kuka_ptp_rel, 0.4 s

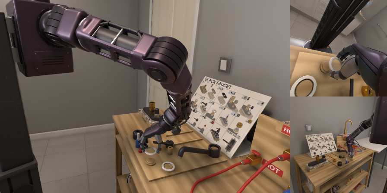R joints 64 68 -112 90 121 -59 -125, 295 -308 61, 0 0 -100, -59 80 0, 42, tips 13 12 105, 18 68 105, 4 67 105, -10 61 102, -23 62 91. Torso joints 839. Base. Camera -127 -720 474, 64 70 -31, 74 -67 3

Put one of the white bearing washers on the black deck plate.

PTP_REL {A1 5.02, A2 -7.34, A3 1.04, A4 -0.28, A5 3.27, A6 3.92, A7 15.77}
GRIP(27.5)
